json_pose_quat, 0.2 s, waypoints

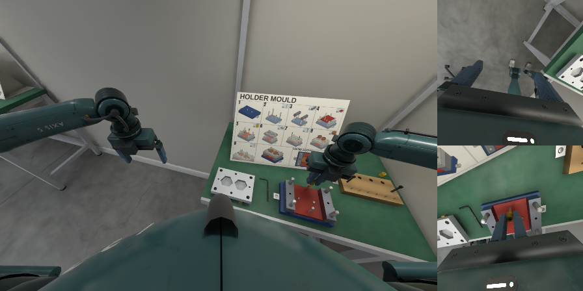R 359 -323 100, 0 0 -100, -27 -96 0, 15. L 400 248 161, 0 0 -100, 0 -100 0, 110. Base. Camera 108 1 554, 67 1 -74, 1 -100 0
{"right": {"position": [0.359, -0.323, 0.100], "rotation": [0.001, -0.991, 0.136, 0.000], "gripper": 0.015}, "left": {"position": [0.400, 0.248, 0.161], "rotation": [0.000, -1.000, 0.000, 0.000], "gripper": 0.110}, "base": [0.000, 0.000, 0.000]}

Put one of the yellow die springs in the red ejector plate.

{"right": {"position": [0.359, -0.323, 0.098], "gripper": 0.000}, "left": {"position": [0.400, 0.247, 0.161]}}
